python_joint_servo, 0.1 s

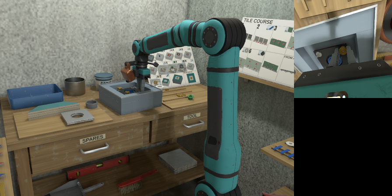R joints 1 3 104 0 73 -93, 678 -14 88, 0 0 -100, -100 -3 0, 22. Camera -466 682 517, 79 -51 -34, -53 -85 3
arm.servo_j([0.023, 0.053, 1.815, -0.001, 1.272, -1.620])
arm.gripper.move(0.022)

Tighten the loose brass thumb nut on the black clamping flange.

arm.servo_j([0.023, 0.055, 1.811, 0.000, 1.275, -0.983])
arm.gripper.move(0.013)
